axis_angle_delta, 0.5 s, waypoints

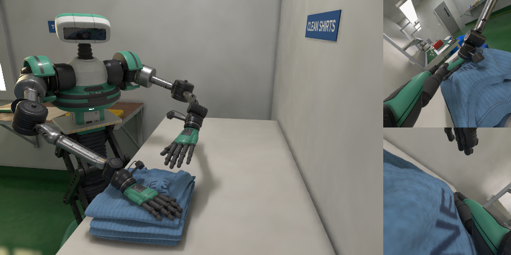R 709 -85 11, 39 11 -91, 88 26 40, 28, tips 51 105 74, 27 143 97, 4 153 102, -18 145 97, -40 123 85. L 629 66 126, 12 -21 -97, -49 84 -25, 31, tips 58 -102 75, 27 -143 97, 4 -153 103, -17 -144 98, -39 -120 89. Base. Camera 1367 -512 589, -72 62 -32, 65 76 0

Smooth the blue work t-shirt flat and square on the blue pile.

right position: -0.1 0.0 -0.3; rotation: -0.95 -0.05 0.30 0.1; gripper: 2.8; thumb: -0.1 0.0 0.0; index: 0.0 0.0 0.1; middle: 0.0 0.0 0.0; ring: 0.1 0.0 0.0; little: 0.0 0.0 -0.1
left position: 0.0 -0.1 -2.5; gripper: 2.9; thumb: -0.3 -0.1 -0.1; index: 0.0 0.0 0.0; middle: 0.0 0.0 -0.1; ring: 0.0 0.0 -0.1; little: 0.0 -0.2 -0.3
base: 0.0 0.0 0.0
